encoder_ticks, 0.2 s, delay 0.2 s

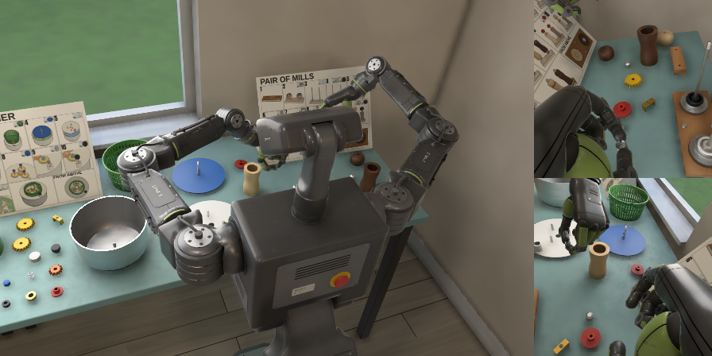R joints 92 58 -80 68 129 -91 -36, 482 -314 218, -37 21 -90, 51 86 0, 24, tips 16 20 106, 17 74 108, 6 44 74, -10 40 66, -22 39 60. L joints 87 17 -86 86 110 -55 3, 422 -109 148, -40 -15 -90, -37 93 1, 2, tips 17 -35 106, 19 -57 108, 6 -45 63, -10 -43 56, -22 -42 51. Torso joints 365. Base. Camera -544 342 1079, 68 -30 -67, -35 -94 6
3100,2713,1134,2826,3519,1012,1634,24,16,20,106,17,74,108,6,44,74,-10,40,66,-22,39,60,3035,2238,1069,3030,3302,1417,2082,2,17,-35,106,19,-57,108,6,-45,63,-10,-43,56,-22,-42,51,365,0,0,2048

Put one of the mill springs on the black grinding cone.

3098,2713,1133,2828,3519,1015,1633,24,16,19,107,16,74,108,6,44,74,-10,40,66,-21,39,59,3066,2065,1069,2980,3293,1425,2135,0,19,-40,104,20,-51,104,6,-45,63,-10,-43,56,-21,-41,51,367,0,0,2048
